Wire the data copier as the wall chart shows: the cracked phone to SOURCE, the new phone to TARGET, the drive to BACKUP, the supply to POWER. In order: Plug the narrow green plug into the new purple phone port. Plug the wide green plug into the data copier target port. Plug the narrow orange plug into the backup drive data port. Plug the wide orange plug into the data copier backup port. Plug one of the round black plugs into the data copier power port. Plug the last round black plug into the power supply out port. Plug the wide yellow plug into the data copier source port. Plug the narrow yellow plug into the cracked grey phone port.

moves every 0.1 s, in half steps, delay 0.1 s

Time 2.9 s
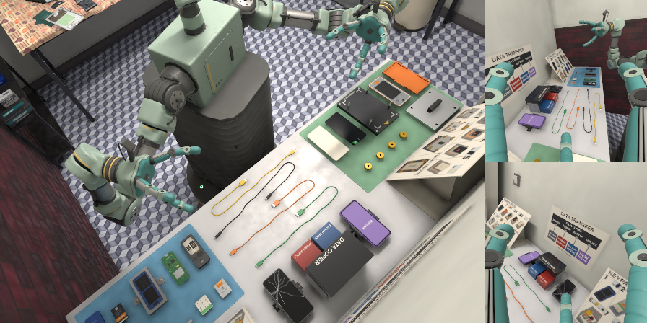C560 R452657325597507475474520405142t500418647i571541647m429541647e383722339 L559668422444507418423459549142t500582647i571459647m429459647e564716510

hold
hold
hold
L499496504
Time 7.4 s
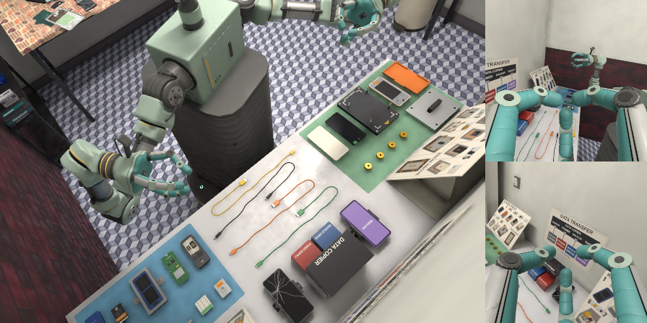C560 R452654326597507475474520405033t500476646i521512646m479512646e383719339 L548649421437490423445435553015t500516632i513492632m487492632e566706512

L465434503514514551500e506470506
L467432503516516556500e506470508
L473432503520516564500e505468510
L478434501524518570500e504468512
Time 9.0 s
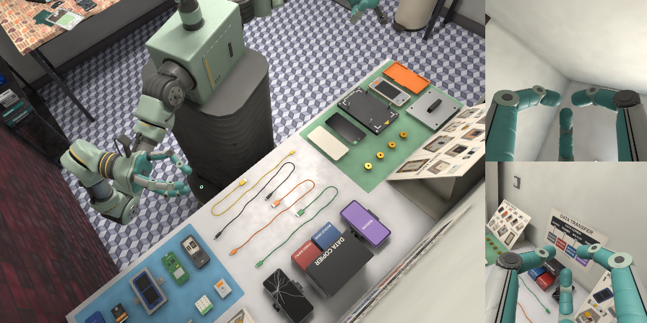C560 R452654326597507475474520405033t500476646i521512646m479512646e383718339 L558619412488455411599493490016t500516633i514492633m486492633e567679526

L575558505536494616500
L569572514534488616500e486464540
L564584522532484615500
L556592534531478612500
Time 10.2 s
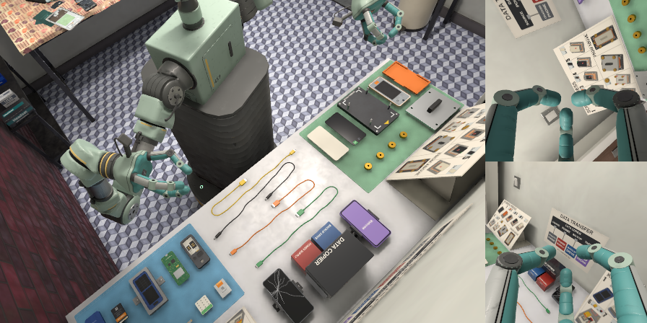C560 R452654326597507475474520405033t500476646i521512646m479512646e383719339 L581671434541548423462586534016t500516633i514492633m486492633e558664546

L471578589526456566500
L467570590525458557500
L463560587525460551500
L460554584524462546500e487496519
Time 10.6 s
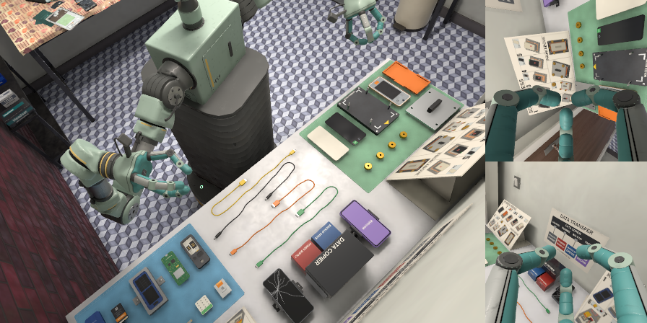C560 R452654326597507475474520405033t500476646i521512646m479512646e383718339 L576686451535574442424558529016t500516633i514492633m486492633e554662552

L462544578524464542500e490498516
L462538574521468537500e490502516
L464530566520470533500
L466526560518474527500
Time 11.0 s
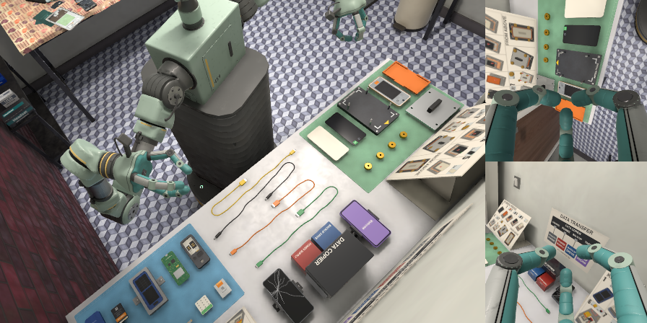C560 R452654326597507475474520405033t500476646i521512646m479512646e383718339 L569695465525588460407533516017t500516633i514492633m486492633e552662556

L471520553517478523500
L473516548515480518500
L475512540514484515500
L480508533511486512500
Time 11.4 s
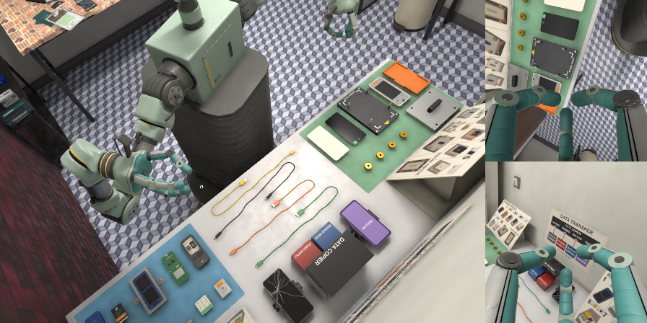C560 R452654326597507475474520405033t500476646i521512646m479512646e383718339 L563699474517594472402519505017t500516633i514492633m486492633e550661559

L485504524507490509500
L490504518506494506500e502504501
hold
hold
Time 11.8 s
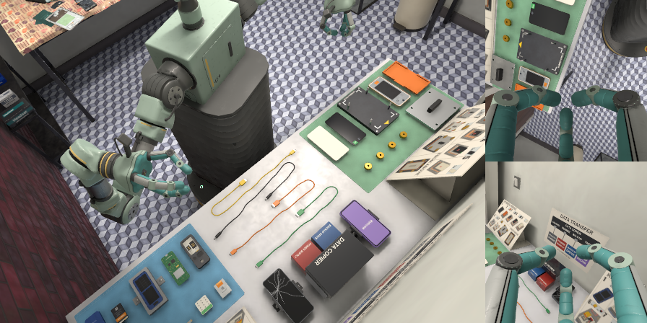C560 R452654326597507475474520405033t500476646i521512646m479512646e384718339 L561701479513597477401513500017t500516633i514492633m486492633e549661560

R499498502
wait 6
B500500498
B501502491
B503504479
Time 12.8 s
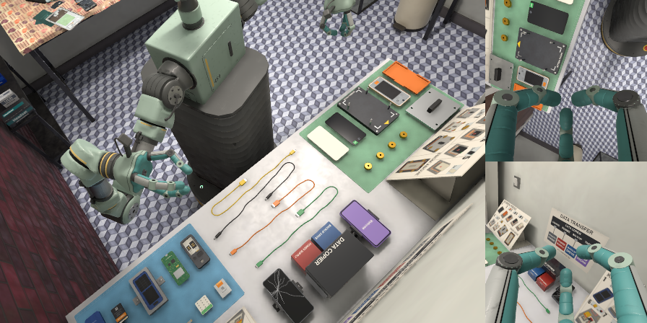C560 R452654326597507475474520405033t500476646i521512646m479512646e383719340 L561701479513597478401513501017t500516633i514492633m486492633e549661560

L499498502 B506506465
B508508453
B509510443
B510511435
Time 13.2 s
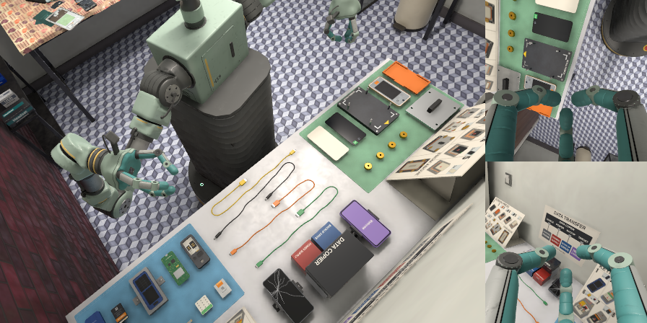C560 R442654326594507466466520408033t500476646i521512646m479512646e375719346 L564701469511597477401513510017t500516633i514492633m486492633e560661550

B512512427
B513513422
B513513419
B513513419
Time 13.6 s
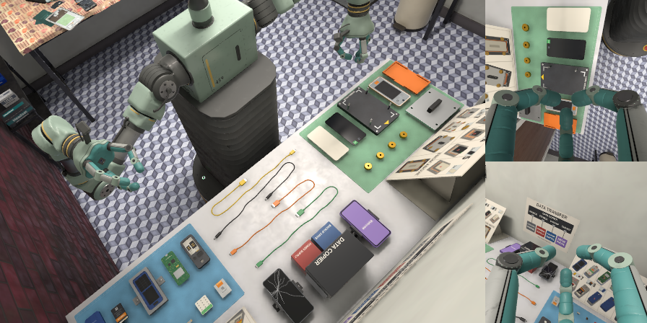C560 R420654330585507448448520417033t500476646i521512646m479512646e359719363 L568701445506597475405513529017t500516633i514492633m486492633e581661526

B513513420
B513513425
B512512431
B510510439
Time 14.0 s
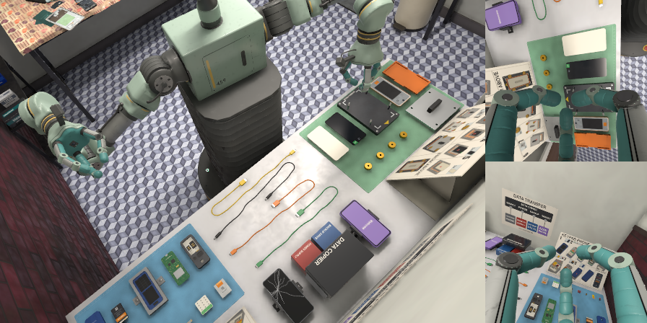C560 R397654339571507430431520431033t500476646i521512646m479512646e345719385 L568701418500597475414513550017t500516633i514492633m486492633e598661494

B508508448
B506507460
B504505472
B502502485
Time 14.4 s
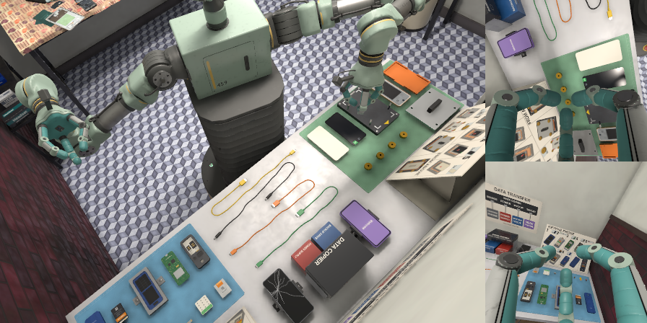C560 R383654348560507420421520442033t500476646i521512646m479512646e338719402 L564701400496597475423513562017t500516633i514492633m486492633e605661471

hold
hold
hold
hold
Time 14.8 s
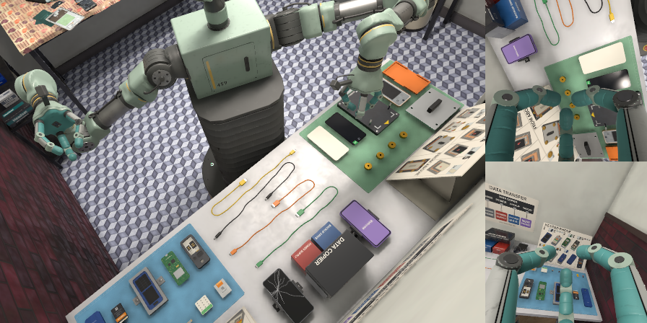C560 R380654350558507419419520444033t500476646i521512646m479512646e337719405 L562701397495597475425513564017t500516633i514492633m486492633e606661467

hold
E509500
E533500
E567500
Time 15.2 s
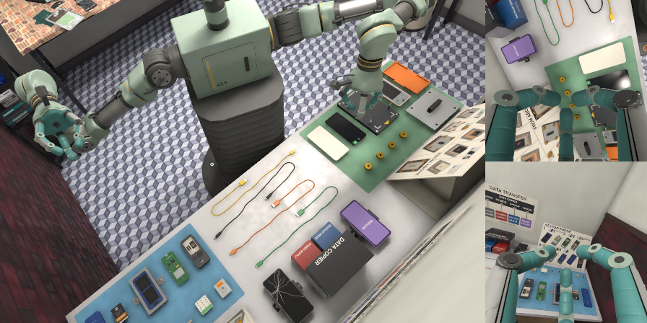C560 R381654350558507419419520444033t500476646i521512646m479512646e337719405 L562701397495597475425513564017t500516633i514492633m486492633e606661467

E601500
E627500
E639500
E635500
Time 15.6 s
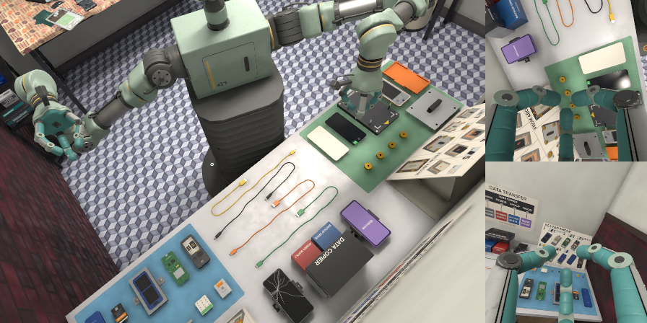C560 R380654350558507419419520444033t500476646i521512646m479512646e337719405 L562701397495597475425513564017t500516633i514492633m486492633e606661467

E616500
E583500
hold
hold
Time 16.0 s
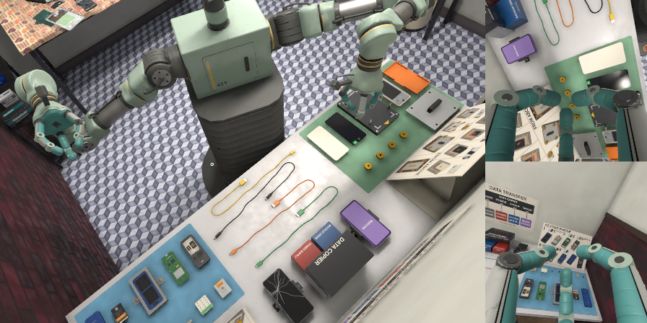C560 R381654350558507419419520444033t500476646i521512646m479512646e337719405 L562701397495597475425513564017t500516633i514492633m486492633e606661467

hold
hold
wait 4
R503498502500498500500
R510500504501496498500
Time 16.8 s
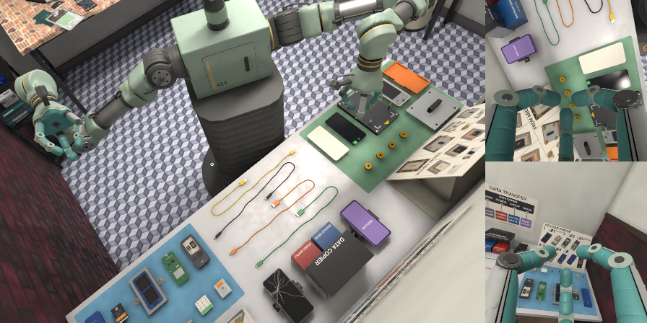C560 R381654350558507419419520444033t500476646i521512646m479512646e337719405 L562701397495597475425513564017t500516633i514492633m486492633e606661467

R517500503503492495500
R526502504504488493500
R535502505505484492500e503502495
R543504506509480489500e503504495
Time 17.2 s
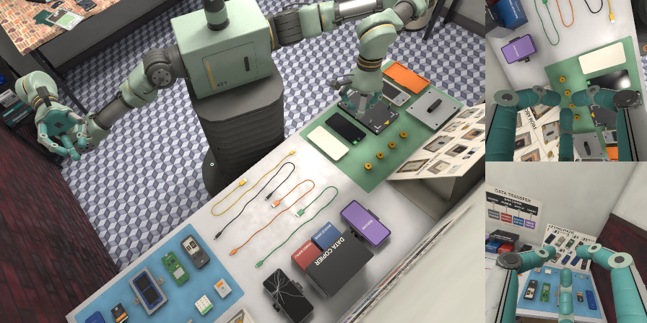C560 R383654350561507421422522441033t500476646i521512646m479512646e338719404 L562701397495597475425513564017t500516633i514492633m486492633e606661467

R550504508511476486500e506504494
R556504512513472482500e509506489
R563504516516468482500e511508486
R568504519520464480500e511508483
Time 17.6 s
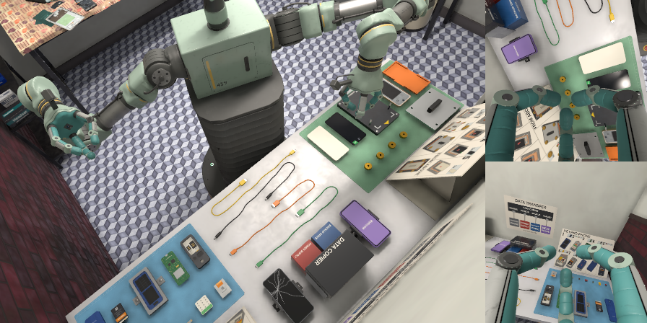C560 R392655352572507431433532433033t500476646i521512646m479512646e339720403 L562700397495597475425513564017t500516633i514492633m486492633e606661467

R572502524522460476500e513508482
R573502530526458474500e515510484
R575498535530454472500e516510482
R576494541535452470500e518510478
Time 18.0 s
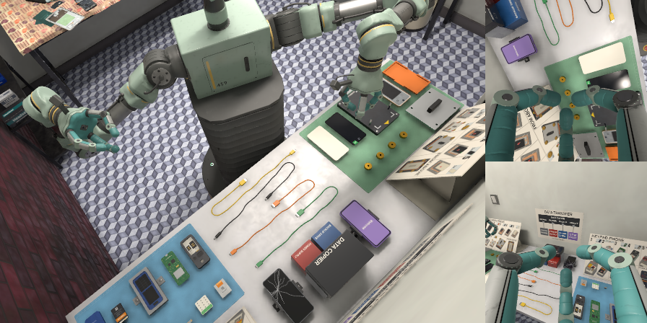C560 R405656356587504451456550426033t500476646i521512646m479512646e341721400 L562701397495597475425513564017t500516633i514492633m486492633e606661467

R574490544542448467500e519510477
R570484547546446468500e521510475
R564480548552444467500e522510473
R557474548559442466500e524510473
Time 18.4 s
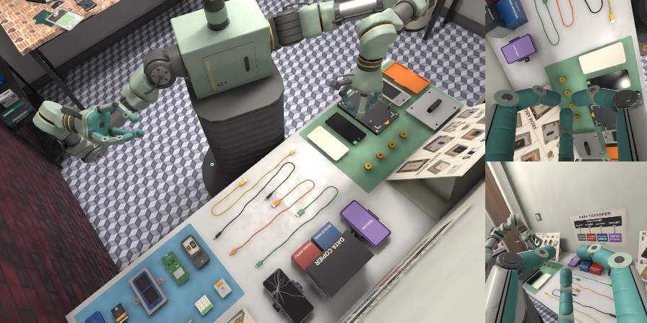C560 R419655364598495480490573433033t500476646i521512646m479512646e344723396 L562701397495597475425513564017t500516633i514492633m486492633e606661467

R551470547565438468500e524512473
R544464542571436469500e524510473
R538460534576436470500e528510470
R533458523584436473500e531512470
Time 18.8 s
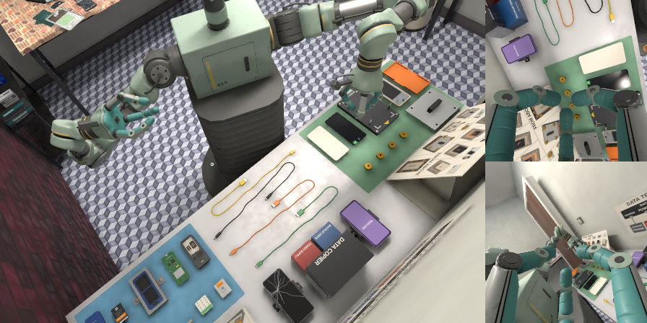C560 R429650373597477511525592469033t500476646i521512646m479512646e348724392 L562701397495597475425513564017t500516633i514492633m486492633e606661467

R530456509588434477500e532510468
R529458495593432481500e532508468
R530462479597430486500e535506468
R537470464602430492500e536510469
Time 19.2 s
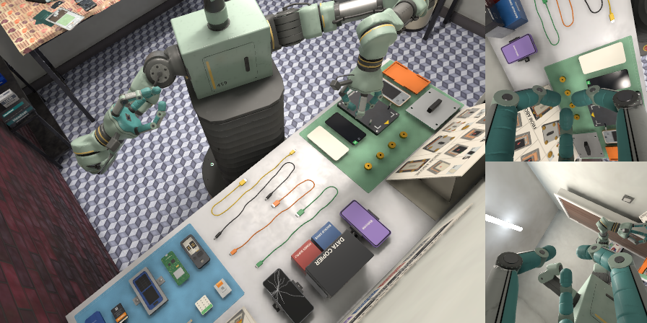C560 R434642375583452529539586533033t500476646i521512646m479512646e353726386 L562701397495597475425513564017t500516633i514492633m486492633e606661467

R543480451605430495500e535506470
R556492441609430500500e533504471
R568506434610430506500e533502471
R583522429611428511500e535500470
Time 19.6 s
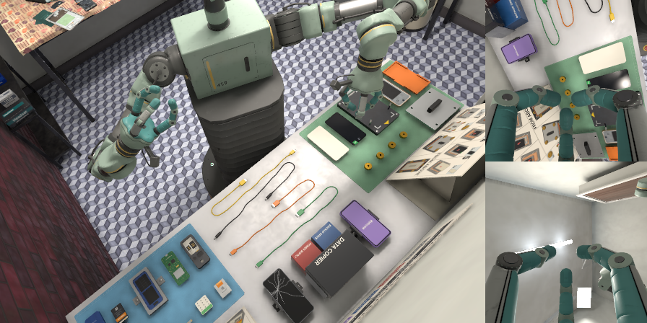C560 R441637367568431524513543589033t500476646i521512646m479512646e359727381 L563701397495597475425513564017t500516633i514492633m486492633e606661467

R594540430611430516500e535500470
R609558436612432521500e535498470
R621578447612434528500e535496470
R634594464611436535500e539492468
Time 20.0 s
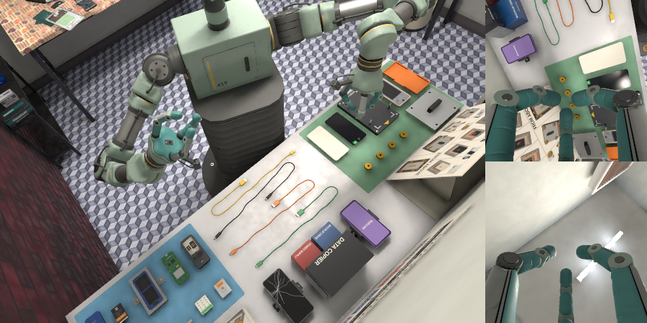C560 R458644353569428504470476592033t500476646i521512646m479512646e366727375 L563701397495597475425513564017t500516633i514492633m486492633e606661467

R644610485608440542500e541486465
R650620510603446551500e546478461
R644622534590454557500e547470456
R628618555575460562500e549464456
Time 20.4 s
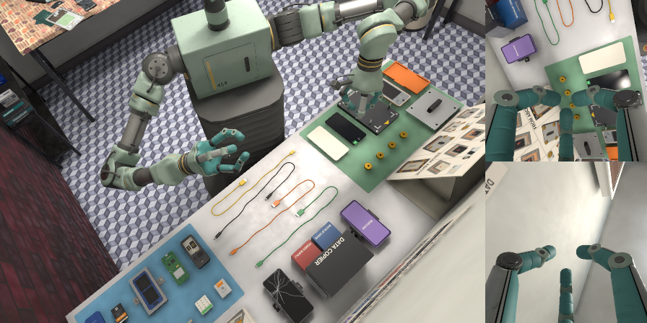C560 R484663349586449490457419539033t500476646i521512646m479512646e374726370 L563701397495597475425513564017t500516633i514492633m486492633e606661467

R608612566556468564500e549460456
R584600570541476562500e548454457
R565592570530482561500e546448458
R546586565521486561500e543448461
